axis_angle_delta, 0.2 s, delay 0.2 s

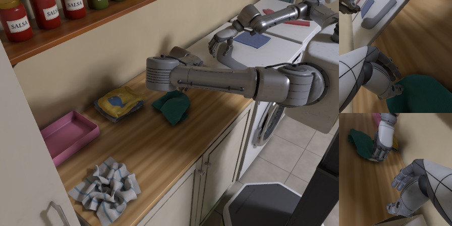R 580 -147 162, 13 2 -99, 59 80 9, 40, tips 14 23 134, 24 79 135, 6 79 135, -11 79 131. L 614 96 60, 17 19 -97, -9 98 18, 17, tips 16 -34 135, 25 -67 135, 6 -67 136, -12 -68 131. Base. Camera -101 976 915, 50 -55 -67, -74 -67 0

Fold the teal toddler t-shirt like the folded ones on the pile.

right position: 0.0 0.0 0.0; gripper: 4.0; thumb: 0.0 0.0 0.0; index: 0.0 0.1 0.0; middle: 0.0 0.0 0.0; ring: 0.0 0.1 0.0
left position: -0.3 0.5 3.4; rotation: -0.44 0.37 0.82 7.2; gripper: 3.2; thumb: -0.1 0.8 0.0; index: 0.0 -0.8 0.0; middle: 0.0 -0.8 0.0; ring: 0.0 -0.8 0.0
base: 0.0 0.0 0.0
